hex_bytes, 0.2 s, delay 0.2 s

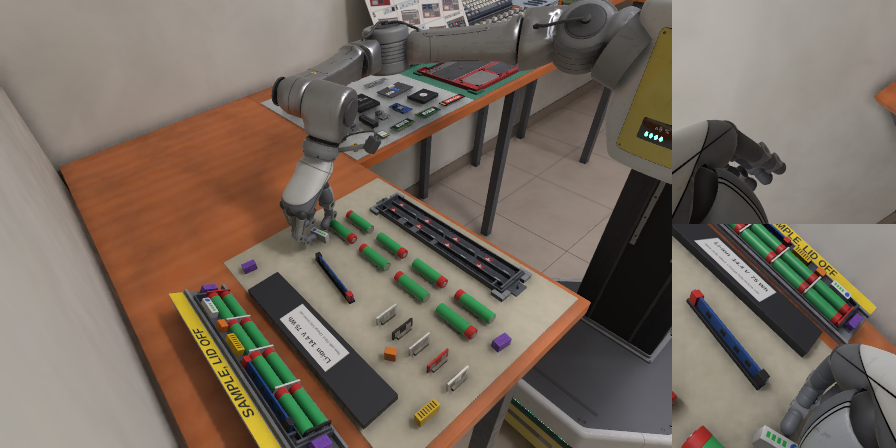R -83 518 575, 7 99 9, -67 11 -73, 9, tips 17 33 122, 18 69 123, 7 47 80, -11 43 71. L 339 223 61, 0 100 0, 79 0 61, 104, tips 9 10 133, 25 -112 135, 6 -113 135, -11 -113 131. Base. Camera 530, -6 65 75, 100 10 0

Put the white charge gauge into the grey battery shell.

800800800800800800F7980B8317FE8127CB800800800800800800800800800800800800800000800800800800800800800800800800800800800800800
